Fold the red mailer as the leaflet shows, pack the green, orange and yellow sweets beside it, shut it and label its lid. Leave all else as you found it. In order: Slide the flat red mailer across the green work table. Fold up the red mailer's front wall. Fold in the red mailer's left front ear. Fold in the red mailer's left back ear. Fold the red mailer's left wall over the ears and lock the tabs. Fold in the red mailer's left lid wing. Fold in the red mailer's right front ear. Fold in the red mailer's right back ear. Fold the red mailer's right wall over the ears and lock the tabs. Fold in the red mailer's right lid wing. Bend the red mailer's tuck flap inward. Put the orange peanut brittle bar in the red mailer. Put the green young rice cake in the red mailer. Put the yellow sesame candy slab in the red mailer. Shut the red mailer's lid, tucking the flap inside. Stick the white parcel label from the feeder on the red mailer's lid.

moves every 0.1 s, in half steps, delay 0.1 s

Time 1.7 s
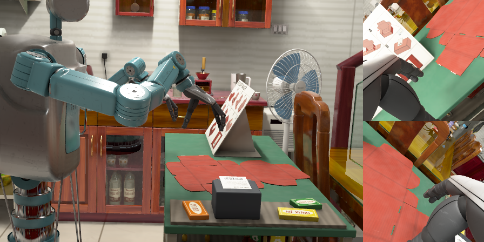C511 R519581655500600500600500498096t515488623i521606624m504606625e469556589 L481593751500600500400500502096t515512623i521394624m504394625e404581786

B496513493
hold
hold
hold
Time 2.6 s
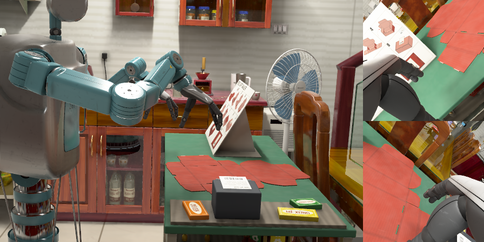C511 R518581657500600500600500496096t515488623i521606624m504606625e466556594 L481593754500600500400500503096t515512623i521394624m504394625e405581792

R529548525497476500500t500510501i500490501m500490500 L551532464t500490501i500510501m500510500
R537560531497472500500t500511501i500488501m500488500 L565538456503502500500t500489501i500512501m500512500
R535558533496472498500t500512500i500488500m500488500 L564538454503502500500t500488500i500512500m500512500
R533556532496470498500t500512500i500489500m500488500 L560538456504502499500t500488500i500511500m500512500
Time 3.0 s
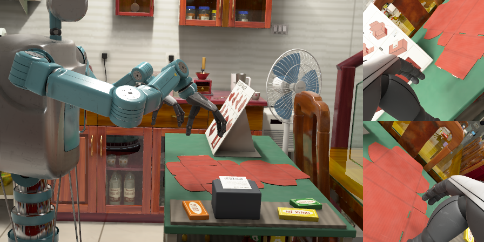C511 R523589662500600498599500510085t515497624i521596626m504598625e465558597 L490599748499600502400499505085t515503624i521404626m504402625e414582789

R534556531497470500500t500512500i500489500m500488500 L561538457504502499500t500488500i500511500m500512500
R536558530497472500500t500506500i500497500m500498500 L563538456503504500500t500487500i500511500m500512500
R534558531497472497500t501518498i500489499m500494499 L563538456503504500500t500496500i500501500m500501500
R533558532497472497500t500502500i500498500m500497500 L561538457504502499500t501484498i500509499m500504499
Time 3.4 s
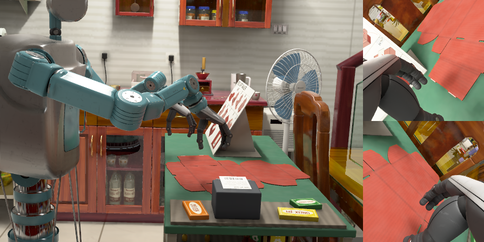C511 R530601668500600495595501531060t515509624i521584626m504585625e465561603 L503607739499600505400499507057t515490624i521417626m504417625e426587780

R534556531496472498500t500512499i500491499m500493499 L560538456504502499500t500498500i500504500m500504500
R534556531497470500500t499494500i500503500m500499500 L561538454504502499500t500498500m500505500
R531554531497472500500t500495500e499492564 L558534460503502500500t499501500i500501500m500501500
R520534519499484499500e500490544 L535522476501502499500t501485497i500510498m500503499
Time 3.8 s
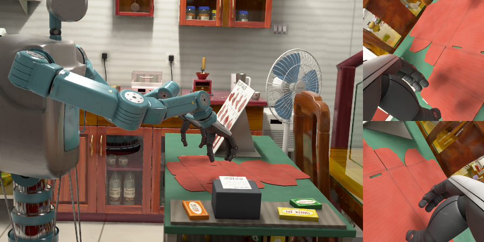C511 R537614675502600492586502551046t515519624i521578625m504581625e465563614 L516615730499600508400498508045t516482624i521423625m504421625e437590768

Re499494514 L512508492t500501500i501500500m500501500
Li500498501
R500500500 Lm500500501
Li500498500
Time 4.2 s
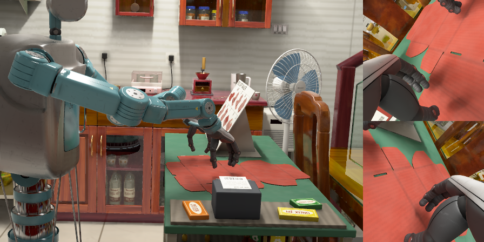C511 R540618678504600492582502557055t515512624i521582625m504582625e465561620 L521618727499600509400498509040t516479624i522425625m504423625e440590764

Lt500501500
R500500500t500498500i500502500m500502500 L500500500t500502501i500498500m500498500
R499510499 L500510500t500502500i500497500
R497522500 L499522501t500502500
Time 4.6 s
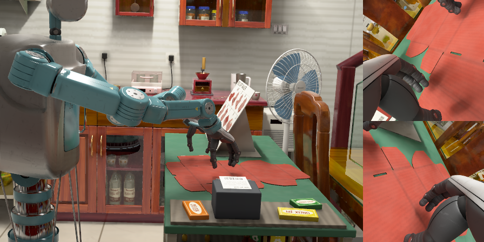C511 R540619678504600492582502557058t515511624i521583625m504583625e465562620 L521619727499600509400499509048t515485625i521422626m504421625e439591764

R499528501e500502506 L499528501
R499528501e500500508 L499528501
R500526500e497502508 L500528500
R497526500e497506506 L500526500500502500500
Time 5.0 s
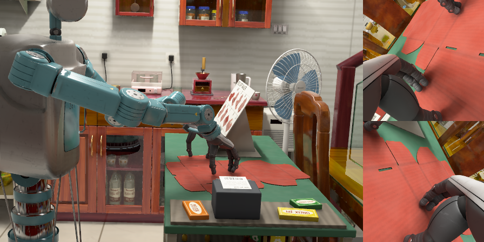C511 R540624678504600492582501557059t515510624i521583625m504584625e464562621 L521624727499600509400499509050t515486624i521421625m504421625e438592764

R485522495499508501500e499510484 L497522500500508503500
R472522493498516504500i501502501e499514466 L497522503501516504500
R464522490498518504500t501497501 L497522503501520504500
R461522490498520504500t502496501i502497501 L494522503501520504500i501498501
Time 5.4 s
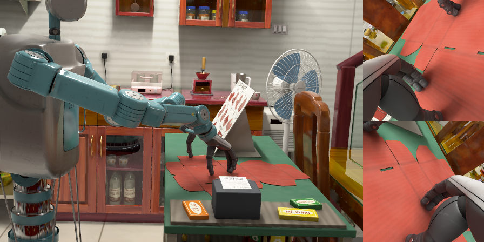C511 R537624677504600492586500550059t513512624i520588625m504584625e465563618 L521624727502600508401500516050t517486624i520422625m504421625e437592765

R459522491498520504500t503495501i502494500 L496522501501520504500t497500500
R462520491500518503500t503495501 L497520503501520504500i502497501
R473516495t503495500i502492500 L497514503503514506500
R487512498497504503500t503495500i501492500 L497504503
